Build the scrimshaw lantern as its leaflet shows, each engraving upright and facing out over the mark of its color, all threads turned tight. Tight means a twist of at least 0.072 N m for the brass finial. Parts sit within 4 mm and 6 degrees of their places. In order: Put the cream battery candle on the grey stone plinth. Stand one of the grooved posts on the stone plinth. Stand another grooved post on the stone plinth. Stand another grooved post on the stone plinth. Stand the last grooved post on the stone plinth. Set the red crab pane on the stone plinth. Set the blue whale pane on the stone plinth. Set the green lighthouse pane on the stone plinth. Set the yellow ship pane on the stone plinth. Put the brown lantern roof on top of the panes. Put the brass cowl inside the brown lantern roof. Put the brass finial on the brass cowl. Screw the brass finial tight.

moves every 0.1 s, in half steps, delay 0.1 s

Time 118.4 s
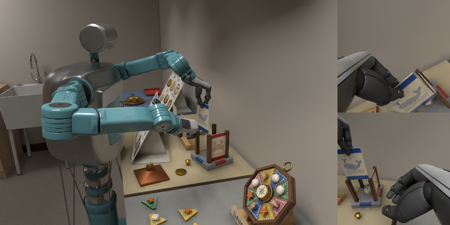C518 R513599479491571570599500512015t515532624i521561625m504562626e426558415 L538587533504600498410503457000t516460624i519448626m505447624e497542595

L500508500
L500508500
L500508500
L500508500
L500506500
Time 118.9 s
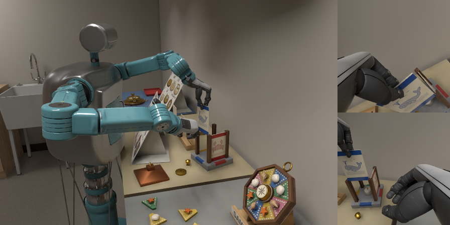C518 R513599479491571570599500512015t515532624i521561625m504562626e426558415 L538589534504600498410503457000t516460624i519448626m505447624e498543595

L500504500
hold
hold
hold
L500520498
L500542498e504518498
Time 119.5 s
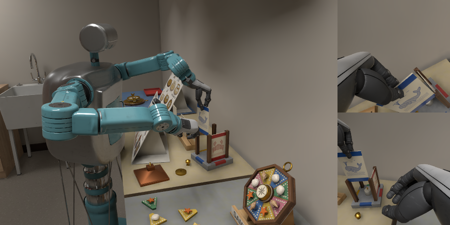C518 R513599479491571570599500512015t515532624i521561625m504562626e426558415 L538590534504600498410503457000t516460624i519448626m505447624e498544595

L500562500e506528500
L500572500e506536502
L500578500e506540498
L498576500e504538498
L498574500e502536500
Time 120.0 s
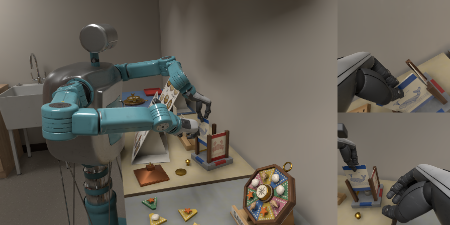C518 R513599479491571570599500512015t515532624i521561625m504562626e426558415 L538608533504600498410503457000t516460624i519448626m505447624e499554595

L500568500
L500552500
L500534500
L500516500
hold
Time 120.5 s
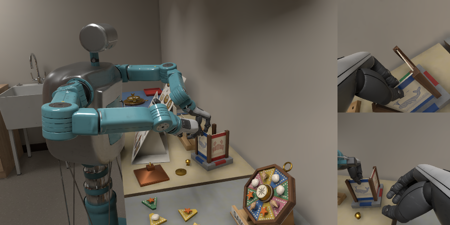C518 R513599479491571570599500512015t515532624i521561625m504562626e426558415 L538622533504600498410503457000t516460624i519448626m505447624e499560594

L500498500500500498500
hold
hold
Lt503485494i500508497m500504498
L500500500t501495498i500503499m500501499
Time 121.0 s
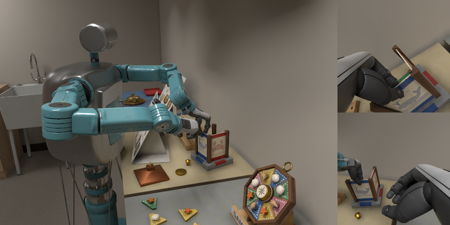C518 R513599479491571570599500512015t515532624i521561625m504562626e426558415 L538622533505600498410503457000t516460624i519448626m505447624e499560594

Lt500501500i500499500m500499500
Li500498501m500498500
Lt501500500i500496501m500497500
Lt501501499i499493501m500497500
Lt501504500i499492500m500494501
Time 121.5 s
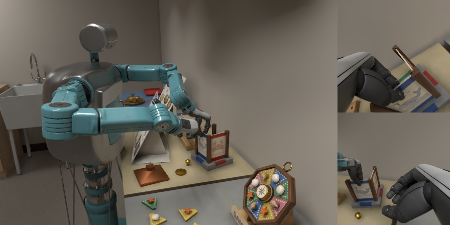C518 R513599479491571570599500512015t515532624i521561625m504562626e426558415 L538622533505600498410503457002t515463625i520447626m505445624e499560594

Lt500507499i500487499m500493501
Lt500504500i502490500m500496501
Lt499502500i502496499
Li501501499
Li501503499
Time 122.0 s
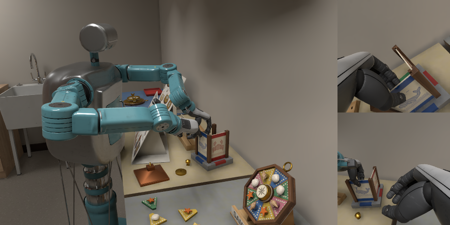C518 R513599479491571570599500512015t515532624i521561625m504562626e426558415 L538622533505600498410503457016t515469624i521437625m505439625e499560594

hold
Lm499499500
hold
L500498500t500502500i500497500m500497500
L500482500t500503500i500496500m500496500
L498464506t500503500
L496456530496502498500
L495458560494504498500e506468580
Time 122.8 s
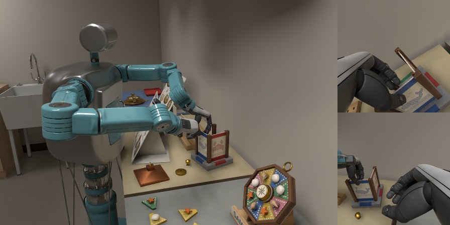C518 R513599479491571570599500512015t515532624i521561625m504562626e426558415 L537618534505600498410503457022t515471625i521435625m504435625e500558595

L497468594490504497500e502474614
L496482612488506497500e491484639
L496492620488506497500
L496498622488506497500
L496500622488506497500
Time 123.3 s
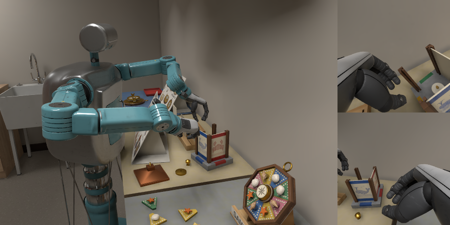C518 R513599479491571570599500512015t515532624i521561625m504562626e426558415 L537611561509599487408503461023t515472625i521434625m504434625e496554633

L496500620488506497500e433506634
L492502621486506497500e416508628
L486504621486506497500e402514619
L482504621488504497500e387518612
L478504621488504497500e375518598
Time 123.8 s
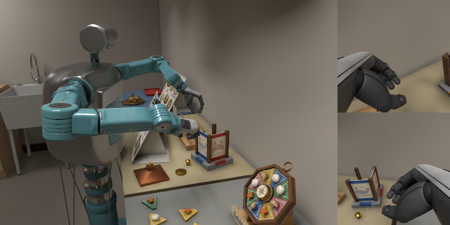C518 R513599479491571570599500512015t515532624i521561625m504562626e426558415 L534611593511596474406502466023t515472625i521434625m504434625e473557667

L470506620486506497500e366518581
L466508616486506497500
L460510614486506497500
L456510614486504497500
L452510613486504497500
